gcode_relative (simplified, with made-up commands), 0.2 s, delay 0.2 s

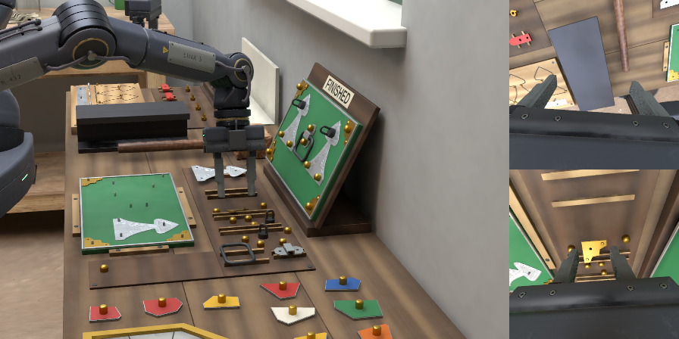R 592 67 40, 9 -28 -96, 94 33 0, 46. L 330 451 228, 0 0 -100, 0 -100 0, 110. Base. Camera 808 -1399 590, -12 94 -32, 99 13 1

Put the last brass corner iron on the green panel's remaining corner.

T1 G91 G1 X0.3 Y-2.9 Z-8.7
